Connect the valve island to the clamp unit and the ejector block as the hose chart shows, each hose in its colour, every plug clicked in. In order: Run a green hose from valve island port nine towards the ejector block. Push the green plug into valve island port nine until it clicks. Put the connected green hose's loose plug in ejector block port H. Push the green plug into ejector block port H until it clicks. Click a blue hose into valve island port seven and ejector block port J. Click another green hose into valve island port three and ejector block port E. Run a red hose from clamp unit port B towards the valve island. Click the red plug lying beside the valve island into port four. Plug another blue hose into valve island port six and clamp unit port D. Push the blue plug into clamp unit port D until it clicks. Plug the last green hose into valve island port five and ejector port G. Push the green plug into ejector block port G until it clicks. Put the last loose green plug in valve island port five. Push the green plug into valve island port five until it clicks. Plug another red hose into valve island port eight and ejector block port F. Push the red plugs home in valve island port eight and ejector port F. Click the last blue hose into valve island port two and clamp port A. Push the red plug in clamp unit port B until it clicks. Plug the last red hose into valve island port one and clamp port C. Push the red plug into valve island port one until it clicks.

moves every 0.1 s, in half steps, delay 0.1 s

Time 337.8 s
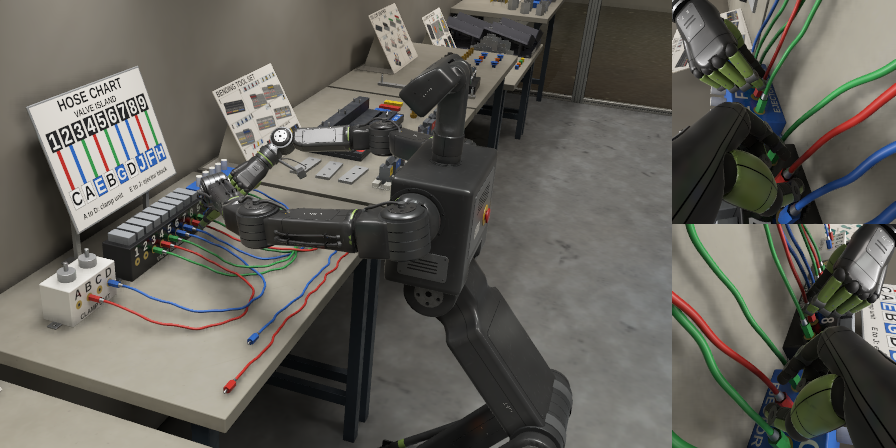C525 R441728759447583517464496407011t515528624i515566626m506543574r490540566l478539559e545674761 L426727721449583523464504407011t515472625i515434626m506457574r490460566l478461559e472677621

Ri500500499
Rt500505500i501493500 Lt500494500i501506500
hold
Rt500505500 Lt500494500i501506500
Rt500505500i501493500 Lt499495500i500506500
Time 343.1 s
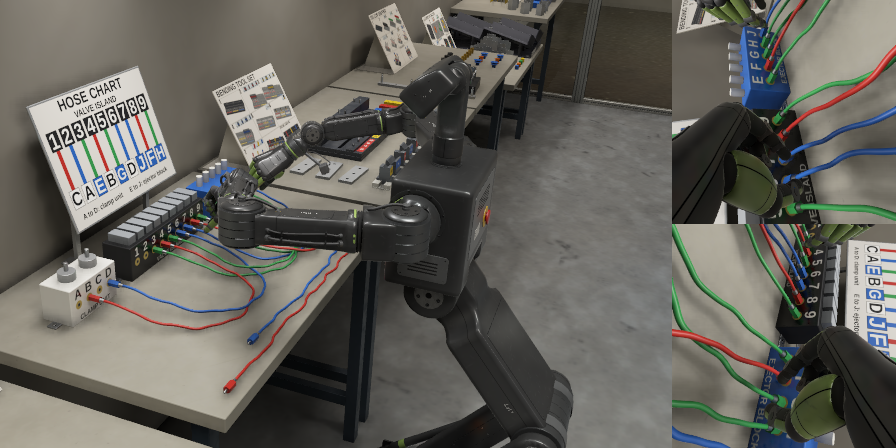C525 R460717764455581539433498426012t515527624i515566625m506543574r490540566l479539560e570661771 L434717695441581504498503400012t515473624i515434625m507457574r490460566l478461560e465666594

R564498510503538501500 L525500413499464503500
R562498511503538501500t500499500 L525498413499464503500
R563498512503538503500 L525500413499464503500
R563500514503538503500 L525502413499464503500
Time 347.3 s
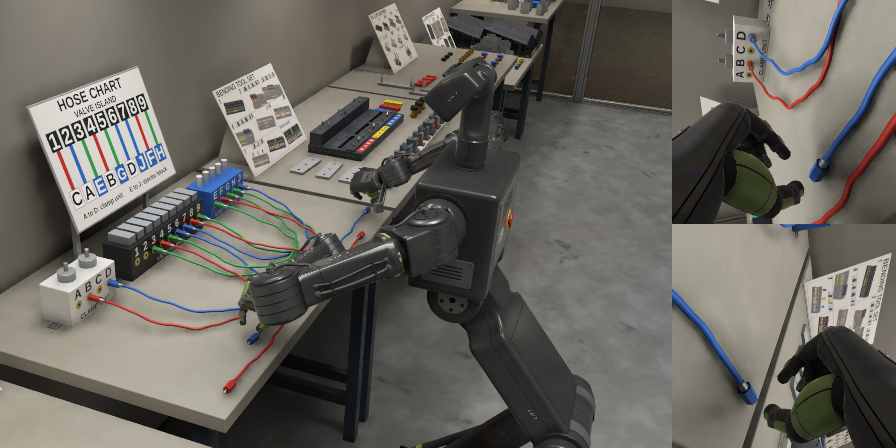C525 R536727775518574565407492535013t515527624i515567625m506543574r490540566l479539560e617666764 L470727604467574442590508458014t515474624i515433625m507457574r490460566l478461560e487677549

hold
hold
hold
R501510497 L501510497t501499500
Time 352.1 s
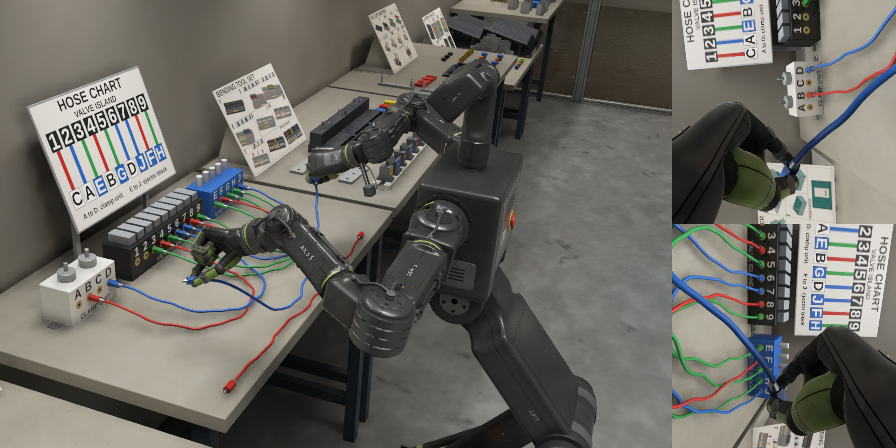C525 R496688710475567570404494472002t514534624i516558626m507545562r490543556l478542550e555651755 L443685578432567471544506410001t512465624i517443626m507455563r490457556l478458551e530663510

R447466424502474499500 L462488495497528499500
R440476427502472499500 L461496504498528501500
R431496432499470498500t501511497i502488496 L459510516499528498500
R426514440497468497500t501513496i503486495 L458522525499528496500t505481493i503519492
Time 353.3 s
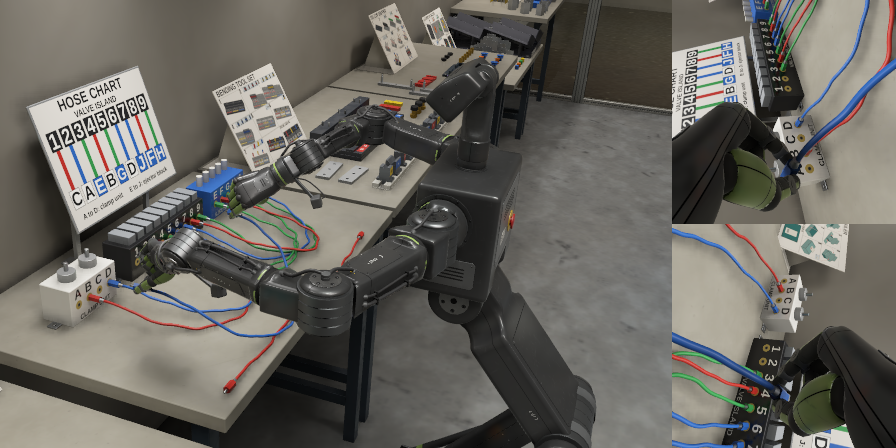C525 R448700673444573539441498420000t510536624i519557626m507545562r490543556l478542550e532659735 L413704594434574513484503401002t513466625i517443626m507455563r490457556l478458551e501664528

R421554466494470496500 L457546540500526494500e439522570
R424552469496472495500 L460542535499522496500e446526572
R434548474497476497500t509521492i501480491 L468538527499516498500e457528566
R447548484496482500500 L479536519500508500500e469524548
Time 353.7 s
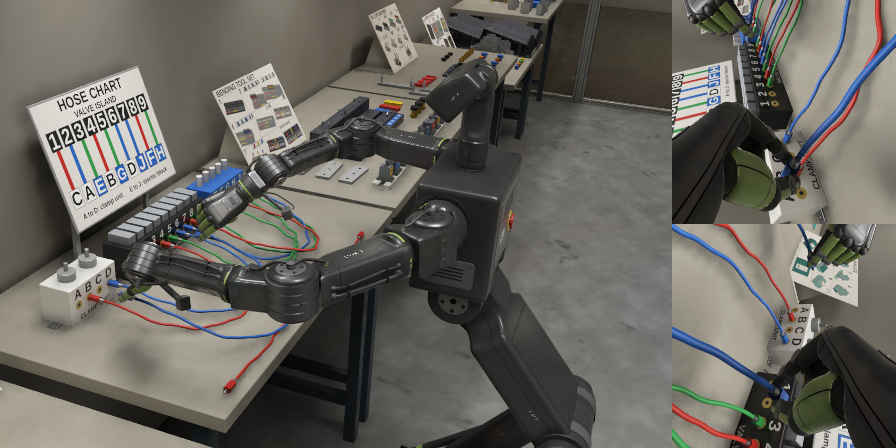C525 R430711665440576525458497409001t511535624i519557625m507545562r490543556l478542550e524664723 L404714602440576524467504406002t514466625i517443626m507455563r490457556l478458551e490669543

R466542496498490501500 L487528511
R484534504500496500500 L494518507498500501500
R496512506t508518494i500483493 L499504503
Rt508512497i499489496
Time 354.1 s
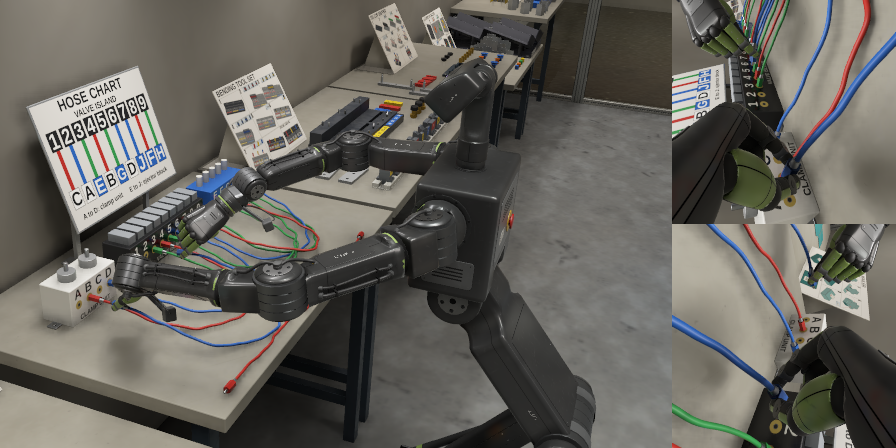C525 R423720663439577521464497407001t512535624i519557626m507545562r490543556l478542550e522670717 L400719604441577526465504407002t514466625i517443626m507455563r490457556l478458551e488672547

R503498503t507510497i498491497
hold
Rt502511496i500491497
Ri501491497
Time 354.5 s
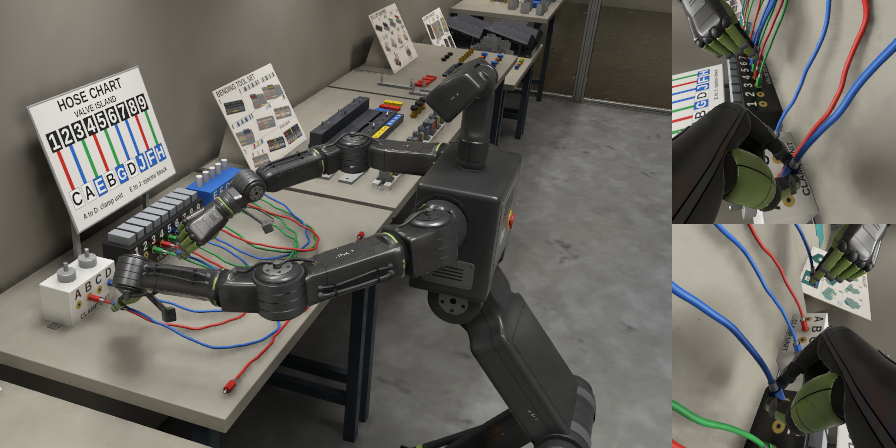C525 R423720664439577520464496407003t517534625i516558626m507545562r490543556l478542550e522670717 L400720604441577525465504407002t514466625i517443626m507455563r490457556l478458551e488672547

R505498502 L505496502500502500500
R506498504 L506494504
R506498504t500510497
hold
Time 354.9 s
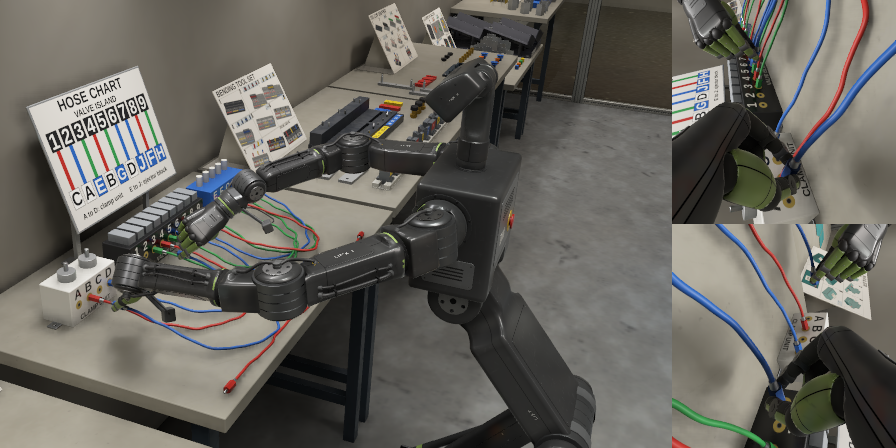C525 R423720664439577521464496407002t517534624i516558626m507545562r490543556l478542550e523670718 L401719604441577526464504407002t514466625i517443626m507455563r490457556l478458551e488672547

hold
hold
hold
Rt500510497i502490496
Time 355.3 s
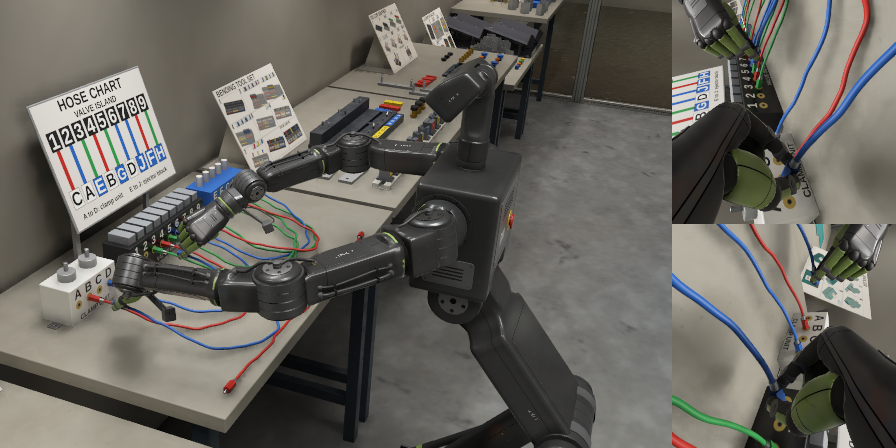C525 R423720664439577521464496407002t516534624i516558626m507545562r490543556l478542550e523670718 L401719604441577526464504407002t514466625i517443626m507455563r490457556l478458551e488672547

hold
Lt501488496 B504500500
B515500500
B528500500
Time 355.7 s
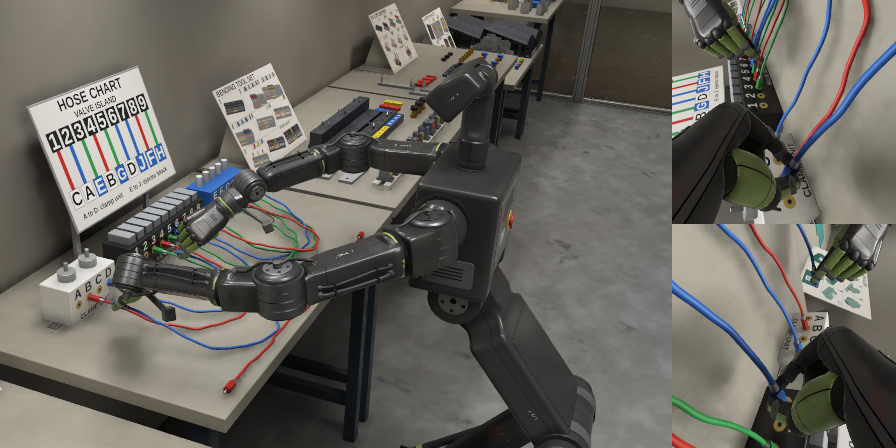C525 R423719664439576521464496407002t515534624i516558625m507545562r490543556l478542550e520670719 L400719605441576526464504407002t513466624i517443626m507455563r490457556l478458551e485672548

B536500500
B537500500
B529500500
B516500500
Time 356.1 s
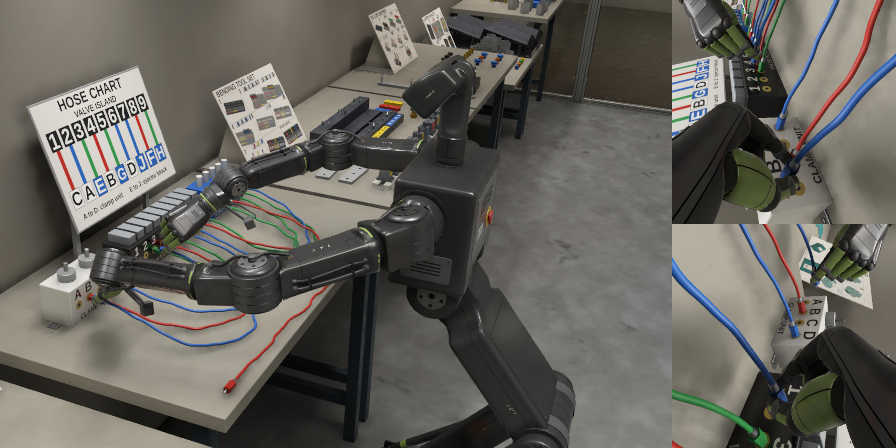C525 R408721670440577520464496407002t515534624i516558625m507545562r490543556l478542550e507670724 L385720611442577526464504407002t512466624i517443626m507455563r490457556l478458551e472672553

hold
hold
hold
hold
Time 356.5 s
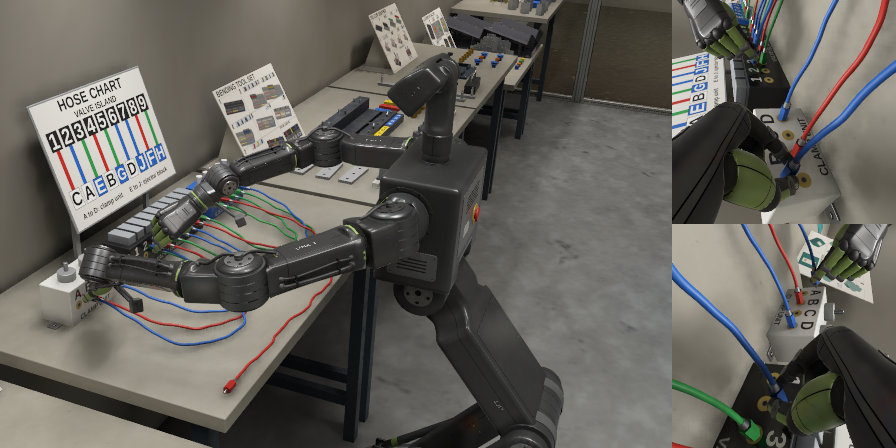C525 R408719670439576521464497407002t515534624i516558625m507545562r490543556l478542550e506669725 L385718610441576526464504407002t512466624i517443626m507455563r490457556l478458551e471672552

hold
Rt500510497
hold
hold
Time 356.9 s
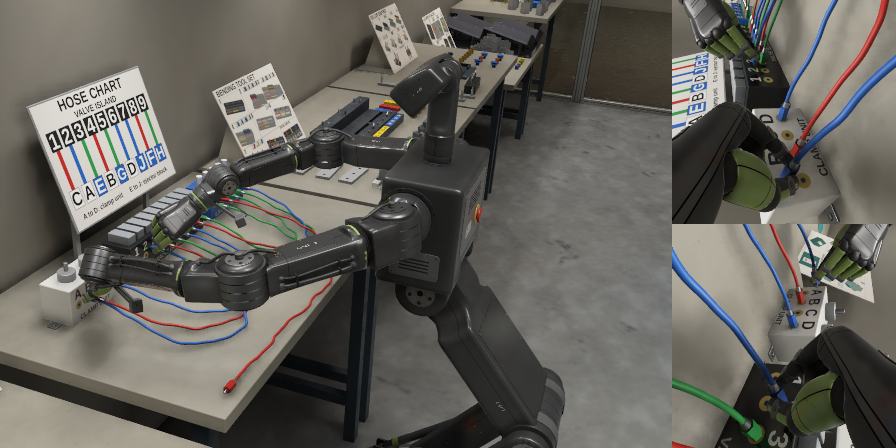C525 R406720671439577520464496407002t514534624i516558625m507545562r490543556l478542550e506670724 L384720611441577526464504407002t512466624i517443626m507455563r490457556l478458551e471672553

hold
Lt504488497
hold
hold
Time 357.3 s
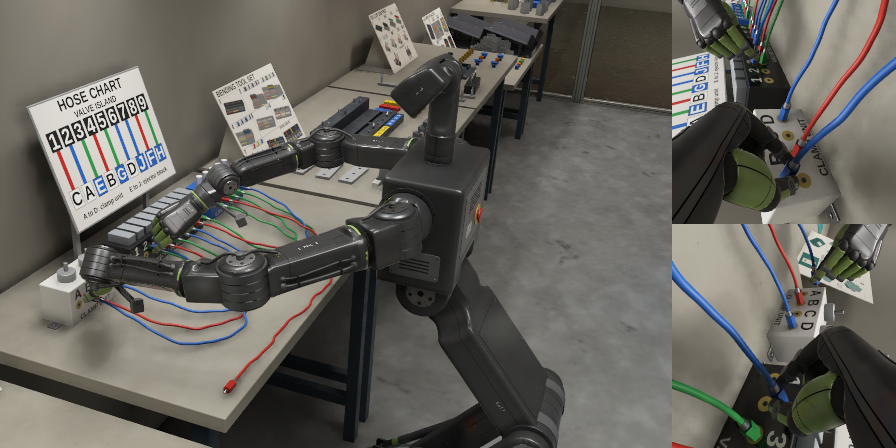C525 R407720670439577521464496407002t513534624i516558625m507545562r490543556l478542550e506670724 L384719611441577526464504407002t513466624i517443626m507455563r490457556l478458551e471672553

hold
hold
hold
hold
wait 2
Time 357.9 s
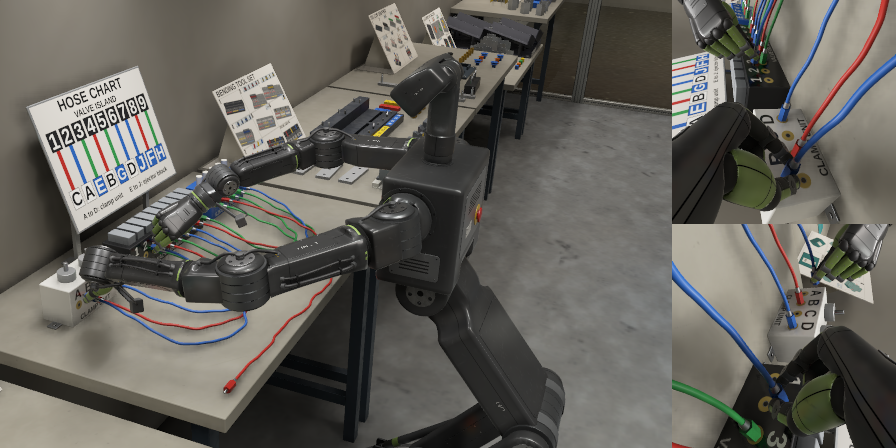C525 R407720670439577521464496407002t513534624i516558625m507545562r490543556l478542550e506670724 L384719611441577526464504407002t513466625i517443626m507455563r490457556l478458551e471672553

R503504501500502500500 L503504503500498500500
R502514499500504500500 L501510504501494502500
R502522499500506500500 L500520504501490502500
R502524499500506500500 L500524504501490502500
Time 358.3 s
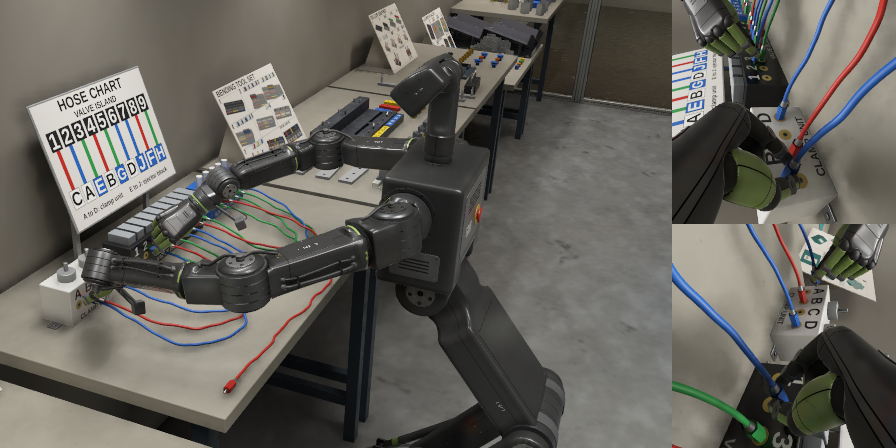C525 R406723670440577522462497408002t513534624i516558625m507545562r490543556l478542550e506671723 L384722611440576524468504405002t513466625i517443626m507455563r490457556l478458551e471673553

R501522502 L500522504501492502500
R501514502 L500516504
R497506503 L498508505
R495500504 L493500505t502488496i501511496
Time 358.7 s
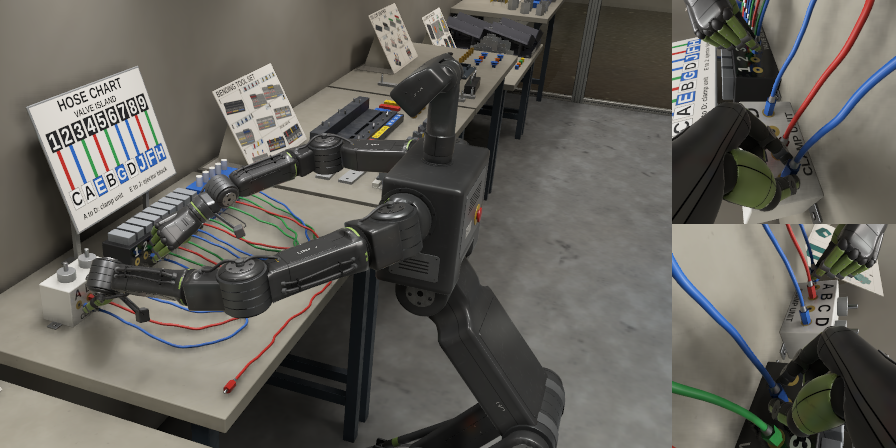C525 R406727671440577523460497408002t513534624i516558625m507545562r490543556l478542550e505674722 L383726612438576522471504404002t513466625i517443626m507455563r490457556l478458551e471675553

R493498505 L493496505
R493496505 L494496507
R494498507 L493496505
R495498508t502511497i502489496 L491496505t502487496i502512496
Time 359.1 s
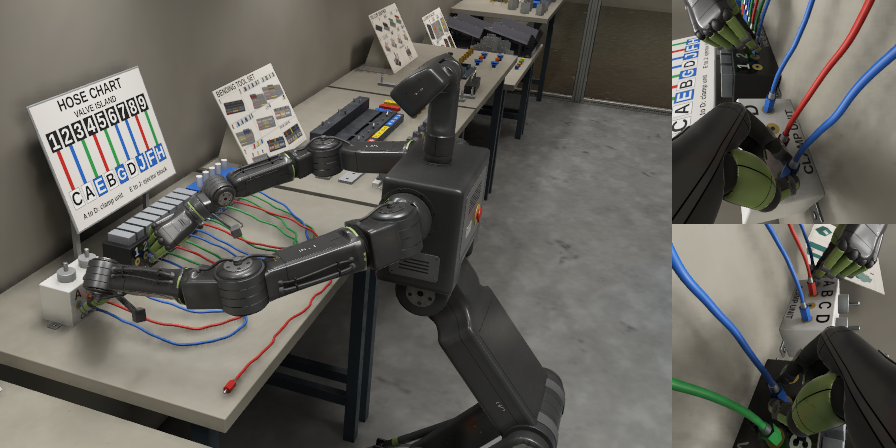C525 R404727671440577523461497408002t514534624i516558625m507545562r490543556l478542550e505674720 L381726613439576522471504404002t513466624i516442626m507455563r490457556l478458551e470676556

R497498508t502513496i502487496 Lt502485495i502514495
Rt502515495i502485495 Lt502482494i503516494
Rt502518494i502483493 Lt502480493i503518493
Rt502520493i503481492 L496496501t502479492i503520492
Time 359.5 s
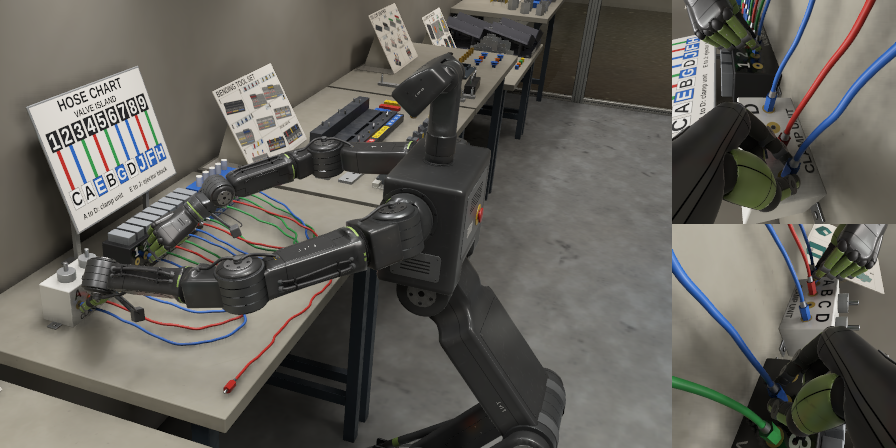C525 R404727671440577523461497408002t514534624i517557625m507545562r490543556l478542550e505675720 L380727613439576522471504404001t514465624i517443626m507455563r490457556l478458551e469676557

Rt502522492i503479491 Lt502477491i503522490
hold
hold
Rt504521492 Li504522491
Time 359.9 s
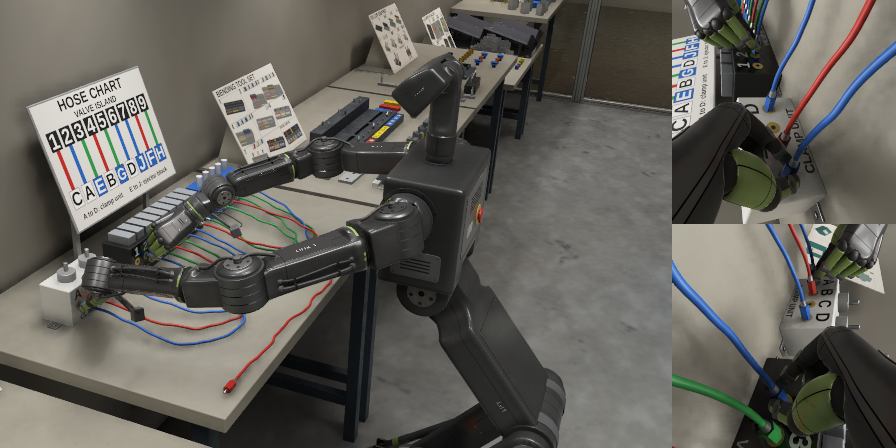C525 R404727671440577523461497408002t513534624i516557625m507545562r490543556l478542550e505675720 L380727613439576522471504404001t514465624i516443626m507455563r490457556l478458551e469676558

hold
Rt504525490i504477490 Lt502473489i505525489
R495496508t505529488i505473487 L493496503t503470487i504529486
R492494512t505530487i505472486 L489496504t503469486i504530485
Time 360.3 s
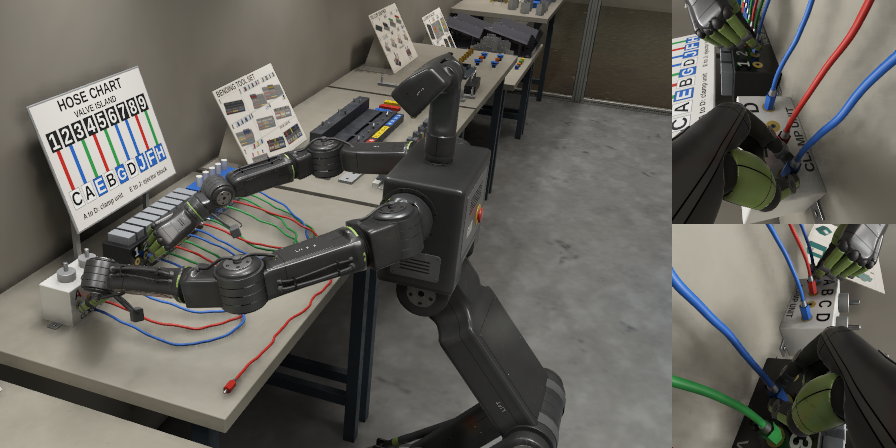C525 R403727672440577523461497408001t514535624i517557625m507545562r490543556l478542550e505675719 L380727613439576522471504405001t513465624i516443626m507455563r490457556l478458551e469676558

R485494516t504530487 L481494507
R480496520 L474494510
R479498523 L473494508t505470486i505530484
R479498523 L476496509
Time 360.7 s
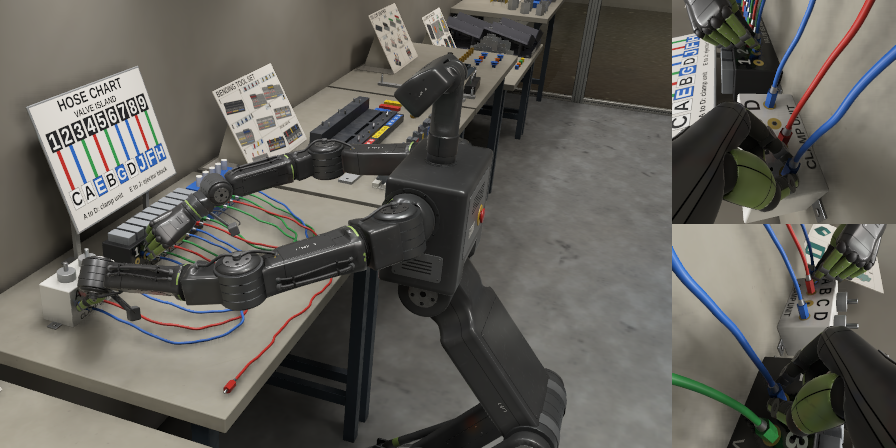C525 R402726673440577522461496408001t515535624i516557625m507545562r490543556l478542550e504676717 L378726613439576522470504405000t514464624i517442626m507455563r490457556l478458551e467677563

R486502518500502500500 L479496506
R484504519 L479498506
R484508519 L481502507
R486508518 L482502509
